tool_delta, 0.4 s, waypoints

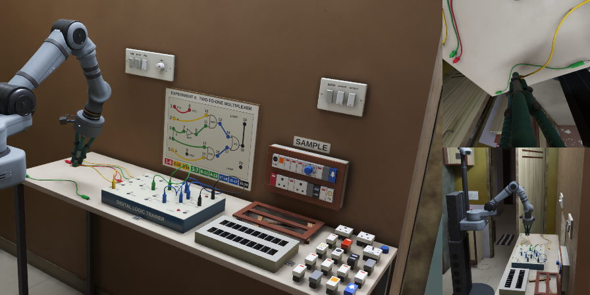R -499 596 1703, -32 94 14, 85 34 -41, 13. Base. Camera 682, 2 28 96, 100 -7 0

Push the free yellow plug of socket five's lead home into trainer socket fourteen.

R477593426450499507487 B500500500
